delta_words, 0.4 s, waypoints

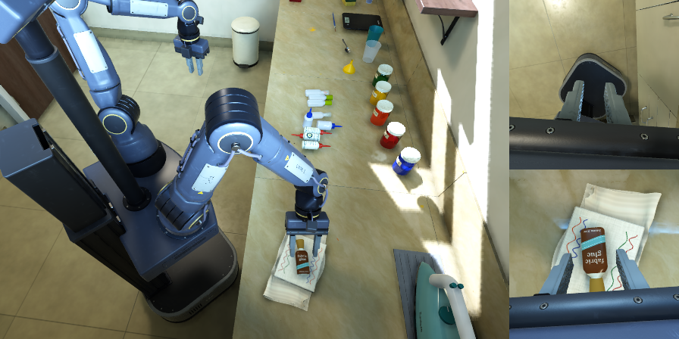R 152 802 274, 0 85 -53, -100 0 -1, 54. L -206 666 908, 0 100 0, 93 -1 -37, 26. Camera 1706, 1 82 57, 100 -2 0

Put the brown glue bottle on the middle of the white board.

R up 83 away 17 tipaway 0 L right 0
